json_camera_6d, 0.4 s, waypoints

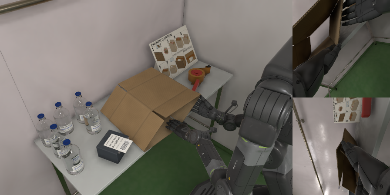R 256 25 1243, -77 -29 -57, -46 -37 80, 30, tips 55 104 74, 27 145 95, 4 154 101, -18 145 98, -40 123 85. L 186 217 1277, -10 60 79, 44 74 -51, 32, tips 55 -104 74, 27 -145 95, 4 -156 99, -18 -146 96, -39 -123 85. Base. Camera 1705, -2 -77 -64
{"right": {"position": [0.256, 0.025, 1.243], "rotation": [0.446, -0.882, -0.156, -0.461, -0.375, 0.804], "gripper": 0.030, "thumb": [0.055, 0.104, 0.074], "index": [0.027, 0.145, 0.095], "middle": [0.004, 0.154, 0.101], "ring": [-0.018, 0.145, 0.098], "little": [-0.040, 0.123, 0.085]}, "left": {"position": [0.186, 0.217, 1.277], "rotation": [0.890, -0.297, 0.345, 0.443, 0.739, -0.507], "gripper": 0.032, "thumb": [0.055, -0.104, 0.074], "index": [0.027, -0.145, 0.095], "middle": [0.004, -0.156, 0.099], "ring": [-0.018, -0.146, 0.096], "little": [-0.039, -0.123, 0.085]}, "base": [0.000, 0.000, 0.000]}

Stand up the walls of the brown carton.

{"right": {"position": [0.208, 0.013, 1.228], "rotation": [0.248, -0.817, -0.520, -0.408, -0.575, 0.709], "gripper": 0.030, "thumb": [0.055, 0.104, 0.074], "index": [0.029, 0.144, 0.093], "middle": [0.005, 0.153, 0.103], "ring": [-0.018, 0.144, 0.098], "little": [-0.040, 0.123, 0.084]}, "left": {"position": [0.190, 0.234, 1.281], "rotation": [0.888, -0.302, 0.347, 0.455, 0.683, -0.571], "gripper": 0.016, "thumb": [0.055, -0.104, 0.075], "index": [0.027, -0.141, 0.100], "middle": [0.004, -0.131, 0.121], "ring": [-0.017, -0.140, 0.103], "little": [-0.039, -0.123, 0.085]}, "base": [0.000, 0.000, 0.000]}
